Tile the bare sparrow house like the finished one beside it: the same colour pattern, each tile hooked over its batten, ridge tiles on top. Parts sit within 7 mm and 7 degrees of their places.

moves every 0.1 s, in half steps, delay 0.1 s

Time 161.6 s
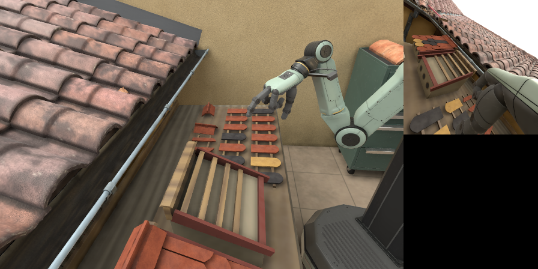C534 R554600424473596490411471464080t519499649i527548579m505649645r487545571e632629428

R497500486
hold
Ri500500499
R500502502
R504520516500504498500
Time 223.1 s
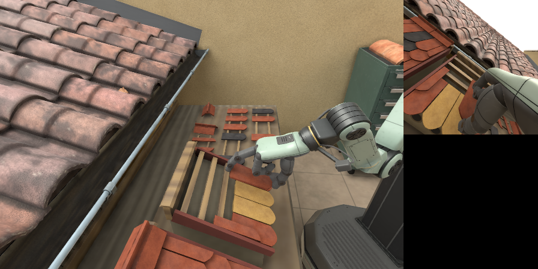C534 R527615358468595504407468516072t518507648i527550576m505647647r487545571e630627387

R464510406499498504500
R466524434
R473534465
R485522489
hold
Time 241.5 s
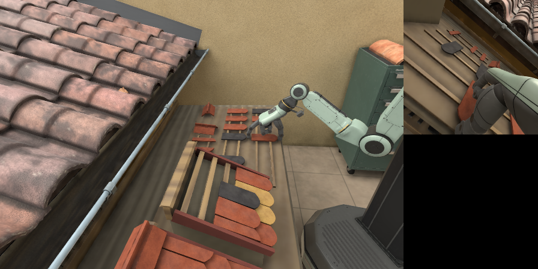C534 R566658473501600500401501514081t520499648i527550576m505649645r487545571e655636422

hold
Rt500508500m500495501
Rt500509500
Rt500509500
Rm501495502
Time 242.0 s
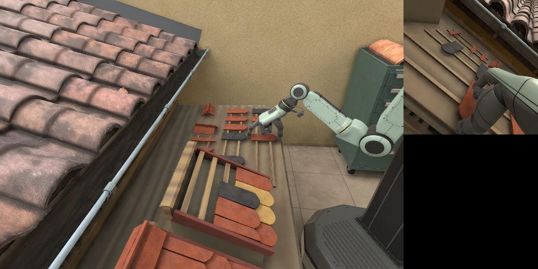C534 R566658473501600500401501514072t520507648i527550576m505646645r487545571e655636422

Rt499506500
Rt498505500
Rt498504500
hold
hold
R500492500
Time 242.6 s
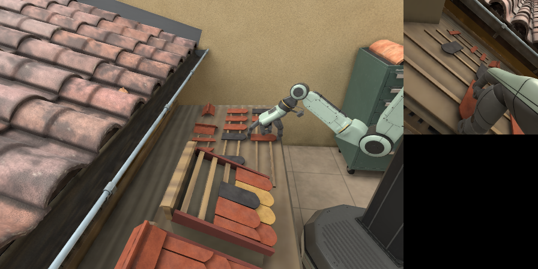C534 R566658473501600500401501514073t518506648i527550576m505646646r487545571e655636422

R500486500
R500476500
R500466500
R500456500
R500454500
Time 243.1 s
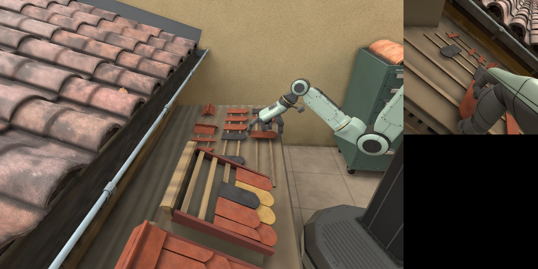C534 R566651473501600500401501514073t518506648i527550576m505646646r487545571e652635425

R500472500
R500490500
hold
hold
R497474486501500506500
R492450467503500512500
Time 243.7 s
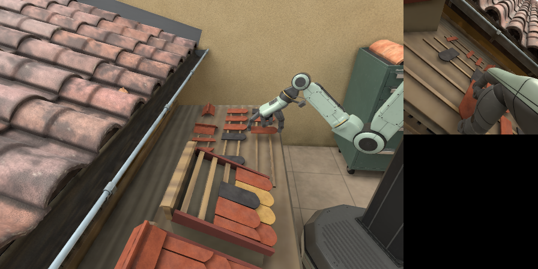C534 R566647473501600500401501514073t518506648i527550576m505646646r487545571e651635426

R486442440504500518500
R479446419503500522500
R477452409503500522500
R474456405505500519500
R472460406504500518500
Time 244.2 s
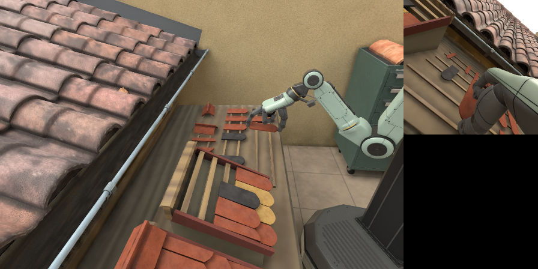C534 R561633457485599504402485514073t518506648i527550576m505645646r487545571e655636419

R472464404501500514500
R471466402501500512500
R469468402500500510500
R467472403500500508500
R465472403500500508500
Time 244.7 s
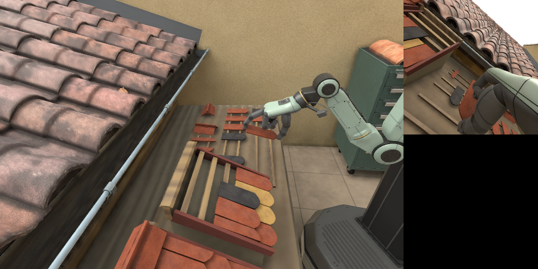C534 R552623430473596507405472515073t518506648i527550576m505645646r487545571e656637413

R465474403501498506500
R465478403501498506500
R463480402
R463482402499500504500
R461486402
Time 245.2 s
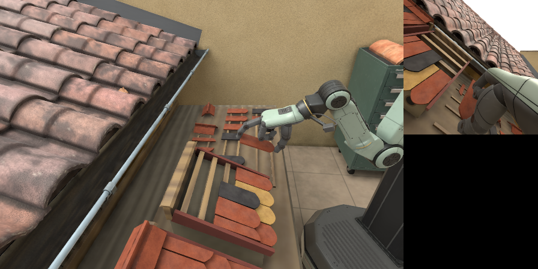C534 R541617404468594509407467514073t518506648i527550576m505645646r487545571e647635406

R459492403
R455502404500498502500
R455512412
R460524435499500502500
R471530462
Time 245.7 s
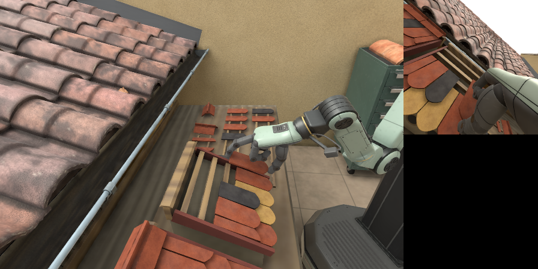C534 R529616378467594509407466514073t518506648i527550576m505645646r487545571e635631396

R484522485
hold
hold
hold
R496506501500500498500
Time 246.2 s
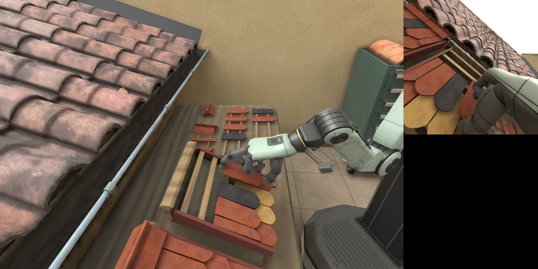C534 R525620372466594509407465514073t518506648i527550576m505645646r487545571e635631394

R492512502499500494500
R490516502499500494500
R490516500499502494500
R493514497
R498514499
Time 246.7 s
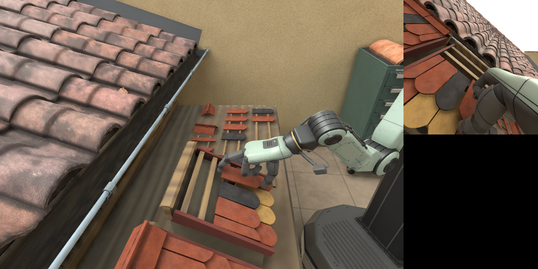C534 R523624373471595508406470516073t518506648i527550576m505645646r487545571e633630394

hold
hold
hold
hold
Rt503494500m500503499
Rm500504498
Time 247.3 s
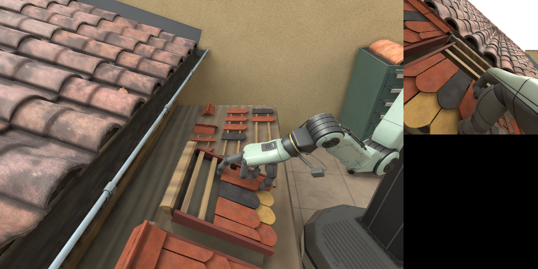C534 R523626373471595508406470516073t518506648i527550576m505645646r487545571e633630394

Rt503494500m500505498
R500500500t501495500m500502499
Rt499498500m500500501
hold
hold
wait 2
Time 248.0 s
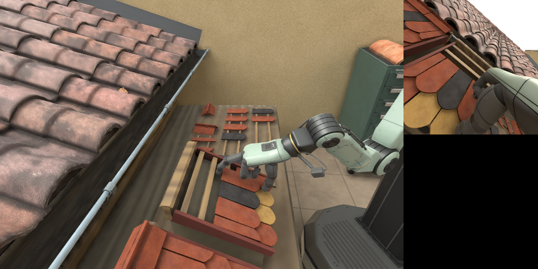C534 R523626373471595508406470515082t520498648i527550576m505649645r487545571e633630394

R511476512
R519452528
R513446557500498498500
R500456580499498496500
R478476591499500494500
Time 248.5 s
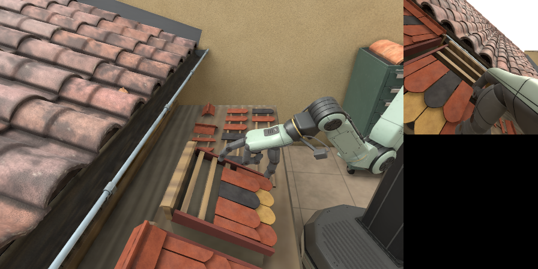C534 R525617381471595507406470515082t520498648i527550576m505649645r487545571e632630396

R460498591499500494500
R443518583499498496500
R435532575501498494500
R431540565501498494500
R427546558498498492500
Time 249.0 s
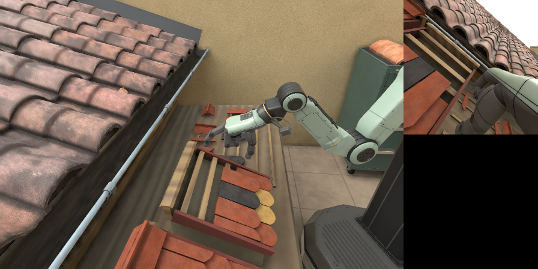C534 R513620404477597506404476513082t520499648i527550576m505649645r487545571e623626405

R423552551498498490500
R424556546500496490500
R427560539499496488500
R430558535497496486500
R436554527497494486500
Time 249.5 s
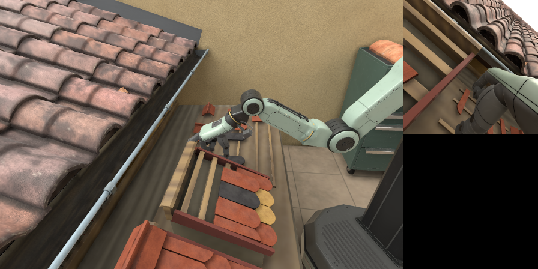C534 R493635417489599503401488510082t520499648i527550576m505649645r487545571e610618412

R445552521497494488500
R452552515498496490500
R461552511500496490500
R473552506500496492500
R486534501
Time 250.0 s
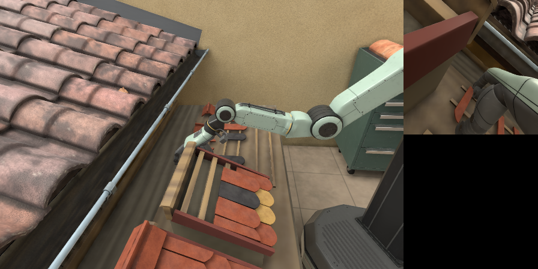C534 R481649423501600500400501506082t520499648i527550576m505649645r487545571e596606417

R496514499
hold
hold
R500500498500500500500
hold
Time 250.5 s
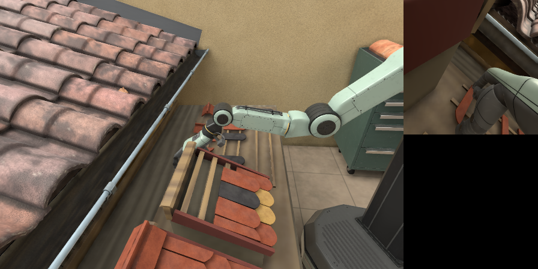C534 R479652423502600500400502505082t520499648i527550576m505649645r487545571e594604418

R500506498
R500518498
R500526498500502500500
R500528500
R500522500
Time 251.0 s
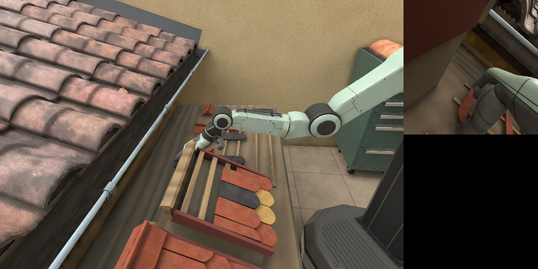C534 R479656423502600500400502506082t520499648i527550576m505649645r487545571e594604417

hold
hold
hold
R500500500
Rt499508500m500495502
hold
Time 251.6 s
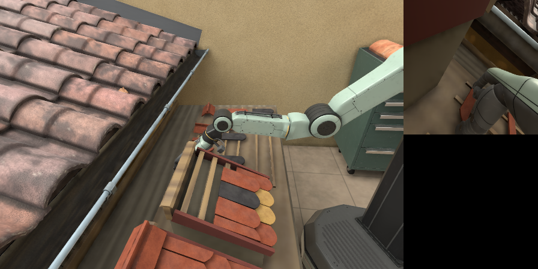C534 R479658423502600500400502506082t520499648i527550576m505649645r487545571e594604417

Rm500495502
Rm500495502
Rt500504501
Rt500503501m499495502
Rt500503501m499495502
Rt500504501
hold
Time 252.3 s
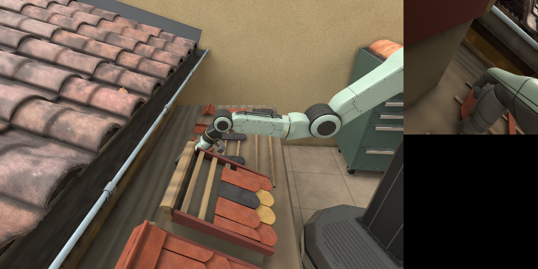C534 R479658423502600500400502506074t519504649i527550576m504644648r487545571e594604417

Rt500506500
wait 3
R500494500
R500488500
R500476500
R500466500
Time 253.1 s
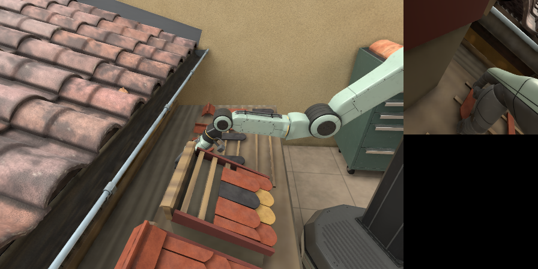C534 R479657423502600500400502506073t519505649i527550576m504644648r487545571e594604417

R500456500
R500454500
R500470500
hold
R500502500500500498500
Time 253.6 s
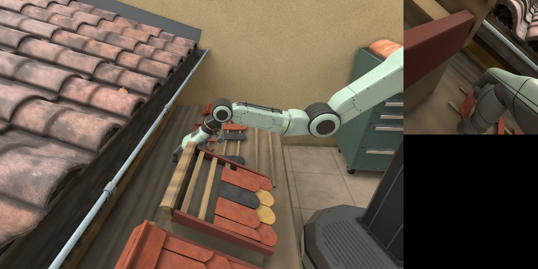C534 R479647423501600500400501506073t519505649i527550576m504644648r487545571e593603417

R500500500
R502494500
R513474495500500508500
R524452490502500516500
R538444485505500519500
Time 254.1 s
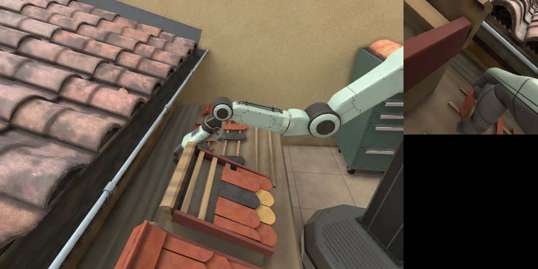C534 R481644423498600500400498506073t519505649i527550576m504644648r487545571e597607417

R545442481505500521500
R552444476505500521500
R561442470503500520500
R567440462503500520500
R572442457504500516500
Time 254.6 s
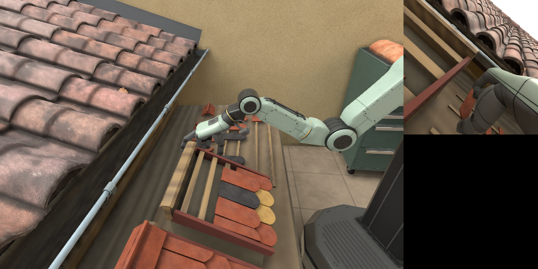C534 R494627416478597504403477506073t519505649i527550576m504644648r487545571e613621412

R575446450503500512500
R576454446502500508500
R574462440501498506500
R573472436501498504500
R573486432501500504500
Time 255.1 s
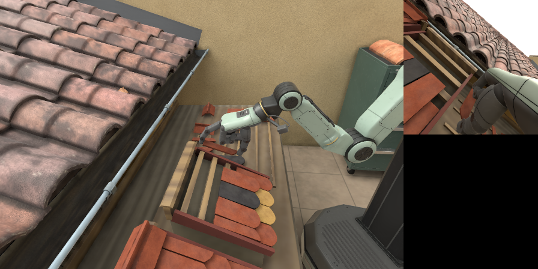C534 R511615403468594507406467505073t519505649i527550576m504644648r487545571e624627406

R565502427
R553518434500500500500
R530532454
R509536475500500500500
R500522492
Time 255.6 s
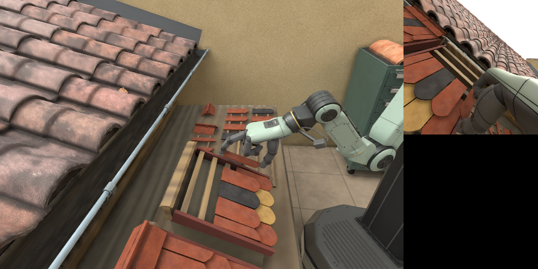C534 R526617386465594507407465505073t519505649i527550576m504644648r487545571e636632401

hold
hold
R498506500499498496500
R496514501498498492500
R495518503498500490500
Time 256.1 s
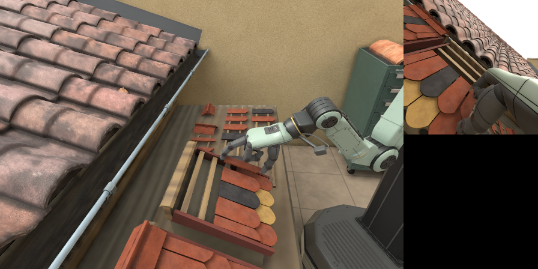C534 R526621385467594507406467505073t519505649i527550576m504644648r487545571e637632401

R495518503498500492500
R496516501
R500516500
R500510500
hold
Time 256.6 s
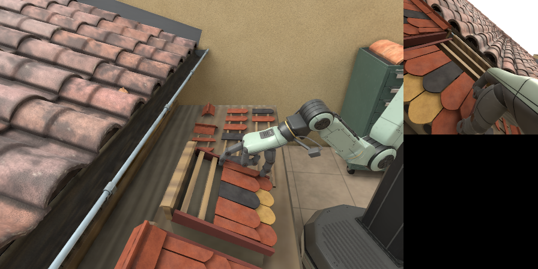C534 R525626385471596506404471505073t519505649i527550576m504644647r487545571e637632401

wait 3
Rt502495500m500505498
hold
Rt503495500m500505498
Rt500496500
Rt499497500m501500500
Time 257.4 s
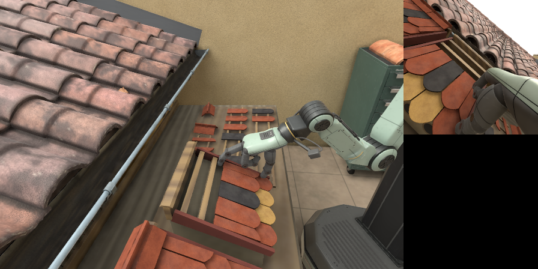C534 R525626385471596506404471505080t522500649i527550576m504649646r487545571e637632401

Rt498498500
Rt498500500
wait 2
R507480511
R514462525501500498500
R515466556
R512480588499502496500
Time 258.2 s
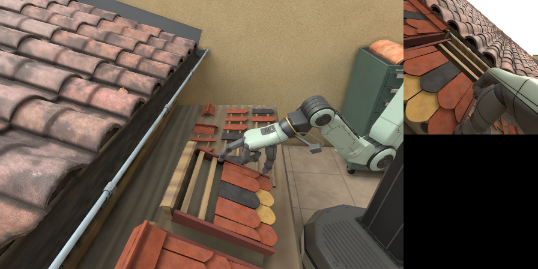C534 R527622388472596506404471505083t519498649i527550576m506649646r487545571e636632402

R510494604
R506504607499502496500
R506510605499502494500
R503512604499502494500
R504514606501502494500
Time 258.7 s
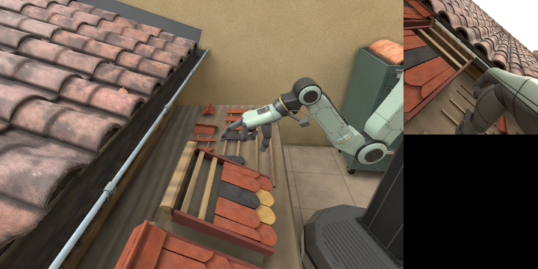C534 R530620414475597505403475506082t519498649i527550576m505649646r487545571e635632411

R504518606500502492500
R502520604498502492500
R502520604498504492500
R502522604500504492500
R502524604500504492500
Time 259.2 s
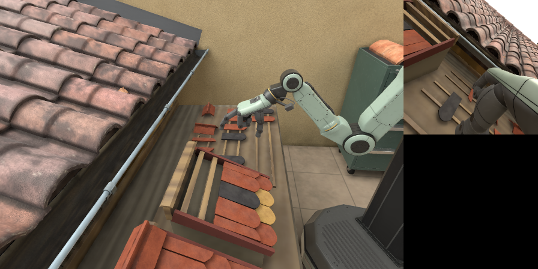C534 R531625443482598503402482508082t519498649i527550576m505649646r487545571e633630422

R501526602498504490500
R503530602498504490500
R501530600500504490500
R501532600500504490500
R500536598500502490500
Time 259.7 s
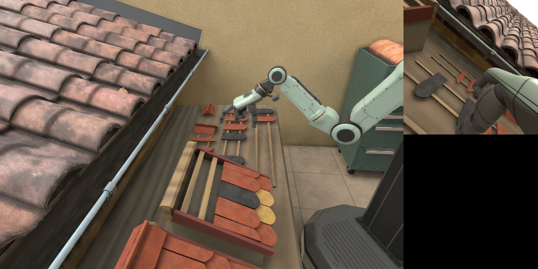C534 R533633472491600502401491512082t519498649i527550576m505649646r487545571e629626435

R500540598500502490500
R500544597498504490500
R502548588498504492500
R501552566501502496500
R501548539501502498500
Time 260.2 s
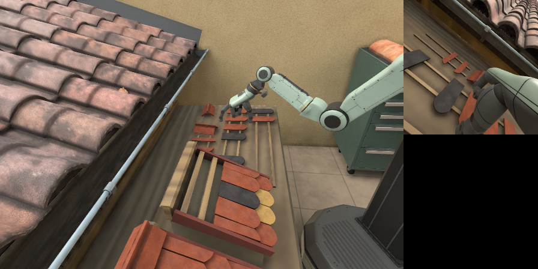C534 R534647500502600498401502514082t519498649i527550576m505649646r487545571e625618449

R499530515
hold
R500500498502500500500
hold
R500502500
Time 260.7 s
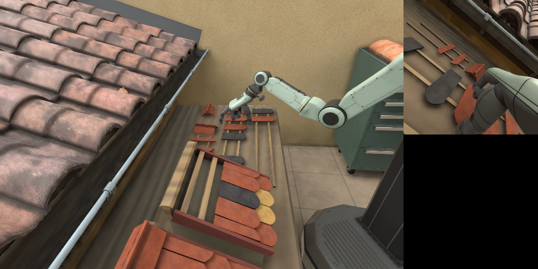C534 R534652504503600499401503515082t519498649i527550576m505649646r487545571e625618450

R500514500502502500500
R500524502
R500528500
R500524500
R502514500
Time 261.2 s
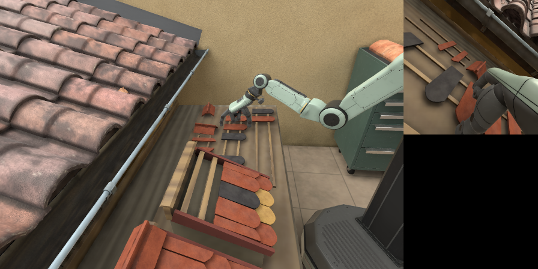C534 R534656504503600500401503516082t519498649i527550576m505649646r487545571e625619449

R502504500500502502500
R500500500
hold
Rt500505500m500495502
hold
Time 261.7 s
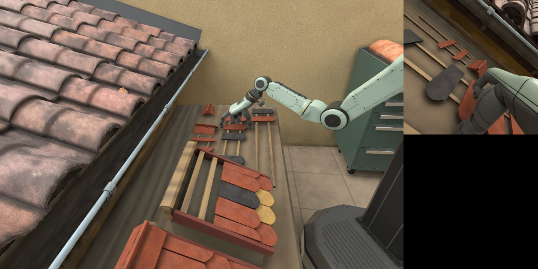C534 R534658504502600500401502516082t519498649i527550576m505649646r487545571e626620448

Rt500505500
Rt500505500m500496501
Rt499506500m500496501
Rt499507500m500495502
Rt499508500
Rt499509500
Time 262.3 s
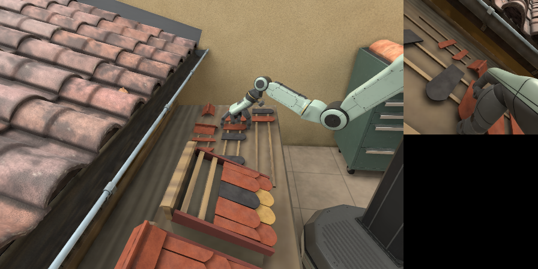C534 R534658504502600500401502516074t519504649i527550576m505644647r487545571e626620448

Rt499510500
Rt500510500m500495502
hold
hold
R500492500
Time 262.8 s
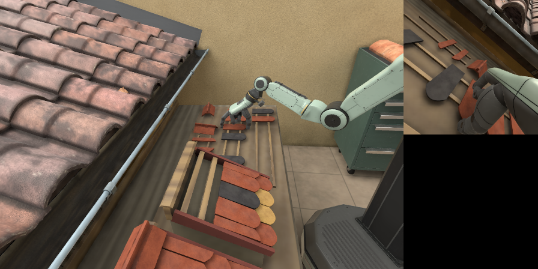C534 R534658504502600500401502516072t519507649i527550576m505646647r487545571e626620448

R500486500
R500474500
R500466500
R500456500
R500454500
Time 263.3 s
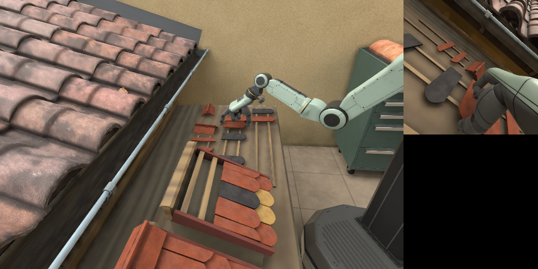C534 R534653504502600500401502516072t519507649i527550576m505646647r487545571e625619449

R500470500
hold
hold
R498476484501498504500
R498452464502498508500
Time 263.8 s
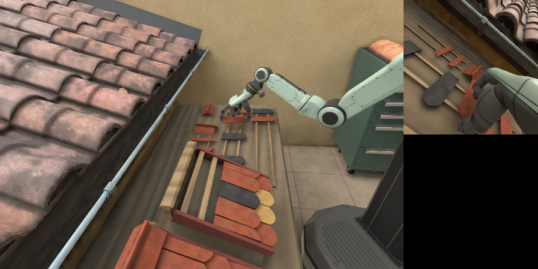C534 R534647504502600500401502516072t519507649i527550576m505646647r487545571e624618450

R497446435503500512500
R496454413501500514500
R494460401501500514500
R491464397501500514500
R491468397499500515500
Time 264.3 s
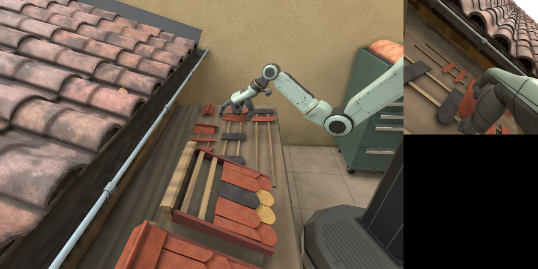C534 R532635486491600503402491516072t519507649i527550576m505646647r487545571e628624440

R493472397499500515500
R492474395501498512500
R490474396500498510500
R488474396500500508500
R488476396500500508500
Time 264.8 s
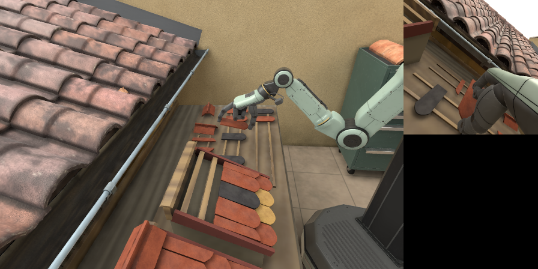C534 R529626457479598504404478515072t519507649i527550576m504646647r487545571e633630427

R488476396500500508500
R490476396501498506500
R490478396501498506500
R488480396
R486480396499500504500
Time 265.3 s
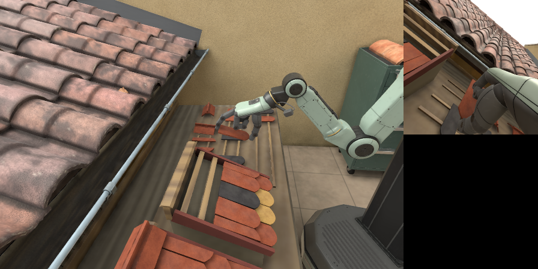C534 R525620428472596505405472515072t519507649i527550576m505646647r487545571e633631415

R486480396499500504500
R488482394499498504500
R488480394
R486480394499498502500
R486484394501500504500
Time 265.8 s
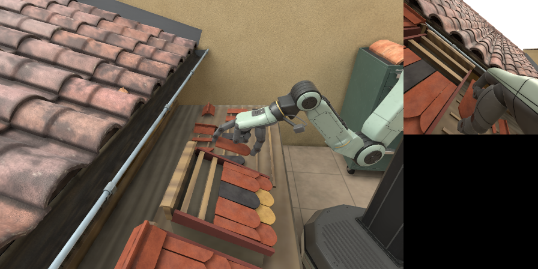C534 R521615400469595505406469515072t519507649i527550576m504646647r487545571e629629404

R484486395501500504500
R486484394
R484484395
R484488395
R484492395499498502500
